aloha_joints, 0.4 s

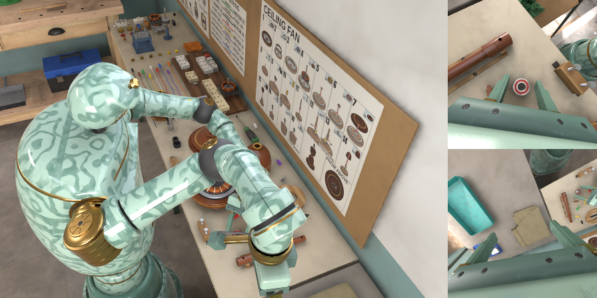R joints 118 -20 69 95 1 154 30, 399 -415 435, 0 0 -100, 0 100 0, 110. L joints 76 17 -95 81 122 -71 130, 418 -31 21, -32 -45 -84, -82 57 0, 52. Torso joints 316. Base. Camera 287 -738 1103, 9 71 -70, 99 -13 -1
[1.319, 0.304, -1.660, 1.421, 2.129, -1.245, 2.267, 0.48, 2.068, -0.341, 1.196, 1.663, 0.014, 2.685, 0.524, 1.00, 0.316, 0.000, 0.000, 0.000]

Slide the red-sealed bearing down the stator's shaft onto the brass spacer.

[1.307, 0.299, -1.660, 1.405, 2.122, -1.241, 2.253, 0.48, 2.068, -0.340, 1.196, 1.663, 0.014, 2.685, 0.524, 1.00, 0.316, 0.000, 0.000, 0.000]
